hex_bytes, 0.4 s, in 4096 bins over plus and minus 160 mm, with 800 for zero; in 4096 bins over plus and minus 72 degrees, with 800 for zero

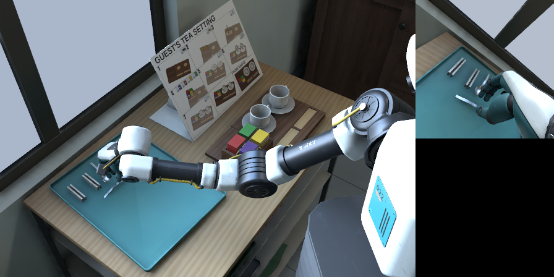R -281 1008 817, 0 100 0, -78 0 63, 15, tips 15 31 125, 24 62 125, 6 62 126, -10 40 66, -21 39 59. Base. Camera 1061, -1 72 69, 100 1 0

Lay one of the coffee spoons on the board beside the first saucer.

8217FE9518018007F9D72800800800800800800800800800800800800800800800800800800
